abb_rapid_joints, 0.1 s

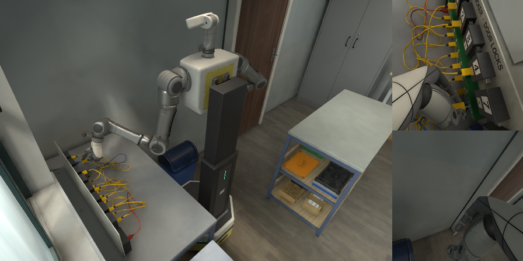R joints -6 60 -63 136 -18 -91 127, 327 -321 128, 13 11 -99, 64 -76 0, 17, tips 15 27 134, 16 75 135, 7 46 80, -11 43 71. L joints 1 7 38 107 -16 -98 160, 329 662 148, 53 55 -65, 76 3 64, 3, tips 16 -37 133, 17 -64 135, 7 -49 68, -11 -46 60. Torso joints 915. Base. Camera -790 914 1146, 56 -57 -61, -69 -72 4
T_ROB_R: MoveAbsJ [-6.2,59.9,-62.6,135.9,-17.9,-90.9,127.1], vmax, fine, tool0;
T_ROB_R: g_MoveTo 17.2;
T_ROB_R: Set_thumb [14.8,27.2,133.8];
T_ROB_R: Set_index [16.1,74.6,135.3];
T_ROB_R: Set_middle [6.8,46.5,80.1];
T_ROB_R: Set_ring [-10.7,43.5,71.0];
T_ROB_L: MoveAbsJ [0.6,6.9,38.5,107.5,-16.1,-97.9,160.2], vmax, fine, tool0;
T_ROB_L: g_MoveTo 3.5;
T_ROB_L: Set_thumb [16.4,-36.8,133.4];
T_ROB_L: Set_index [17.0,-64.3,134.5];
T_ROB_L: Set_middle [7.5,-48.6,67.7];
T_ROB_L: Set_ring [-10.9,-46.2,60.1];
Set_torso [915.3];
Set_base [0.0,0.0,0.0];

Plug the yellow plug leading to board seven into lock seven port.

T_ROB_R: MoveAbsJ [-6.3,59.9,-62.6,135.9,-17.9,-90.8,127.1], vmax, fine, tool0;
T_ROB_R: g_MoveTo 17.4;
T_ROB_R: Set_thumb [14.4,27.2,133.7];
T_ROB_R: Set_index [16.0,74.1,135.2];
T_ROB_R: Set_middle [6.7,46.7,80.4];
T_ROB_R: Set_ring [-10.7,43.9,71.2];
T_ROB_L: MoveAbsJ [0.7,7.9,39.2,105.2,-15.3,-96.4,160.2], vmax, fine, tool0;
T_ROB_L: g_MoveTo 0.0;
T_ROB_L: Set_thumb [19.4,-66.9,120.4];
T_ROB_L: Set_index [22.9,-35.5,120.6];
T_ROB_L: Set_middle [7.4,-48.3,68.4];
T_ROB_L: Set_ring [-10.9,-46.0,59.8];
